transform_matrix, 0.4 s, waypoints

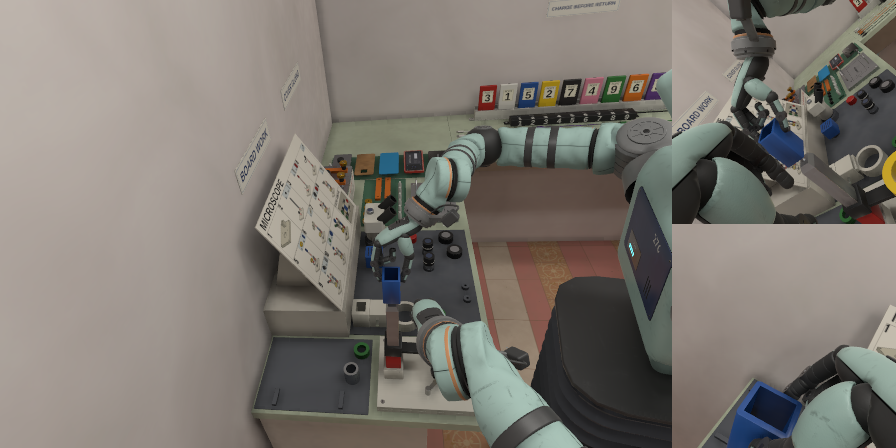R 491 75 1115, -5 43 -90, 98 17 3, 16, tips 14 19 104, 13 59 105, 5 38 53. L 411 202 1126, 13 -23 -96, -47 84 -27, 15, tips 13 -20 104, 12 -59 105, 6 -36 62. Base. Camera 364 610 1681, 30 -73 -62, -95 -29 -12
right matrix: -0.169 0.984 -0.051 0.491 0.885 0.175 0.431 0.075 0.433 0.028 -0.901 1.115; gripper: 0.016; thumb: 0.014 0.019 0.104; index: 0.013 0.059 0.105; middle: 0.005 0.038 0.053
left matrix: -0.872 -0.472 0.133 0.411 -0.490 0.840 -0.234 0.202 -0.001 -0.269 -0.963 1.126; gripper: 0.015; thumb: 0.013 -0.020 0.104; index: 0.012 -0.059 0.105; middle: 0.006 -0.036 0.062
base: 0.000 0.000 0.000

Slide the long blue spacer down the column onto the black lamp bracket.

right matrix: -0.169 0.984 -0.052 0.493 0.883 0.174 0.436 0.075 0.438 0.027 -0.898 1.028; gripper: 0.001; thumb: 0.016 0.039 0.099; index: 0.016 0.040 0.099; middle: 0.005 0.037 0.053
left matrix: -0.872 -0.472 0.133 0.411 -0.490 0.840 -0.232 0.202 -0.002 -0.268 -0.964 1.126; middle: 0.005 -0.036 0.062
